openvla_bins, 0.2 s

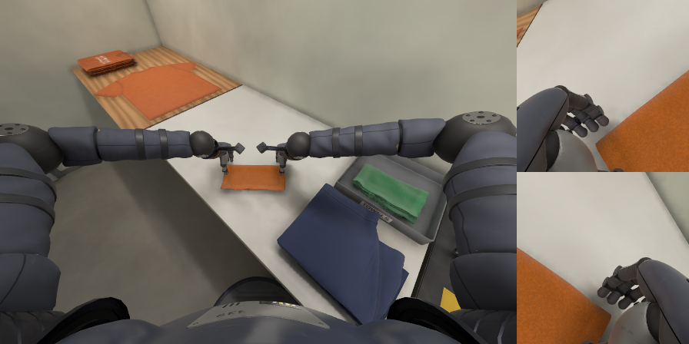R 86 -24 684, -5 65 76, -3 -76 65, 53, tips 15 13 124, 21 81 126, 4 81 125, -13 81 122, -28 83 109. L -121 -28 688, 5 65 76, -12 76 -64, 52, tips 15 -13 124, 21 -80 126, 4 -81 125, -13 -81 122, -27 -83 109. Base. Head 0 52. Camera 562, 0 -62 -78

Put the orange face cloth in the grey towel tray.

128 126 134 124 127 128 139 128 128 128 128 128 128 128 128 128 128 128 128 128 128 128 128 126 135 123 128 128 136 128 128 128 128 128 128 128 128 128 128 128 128 128 128 128 128 128 128 128 128
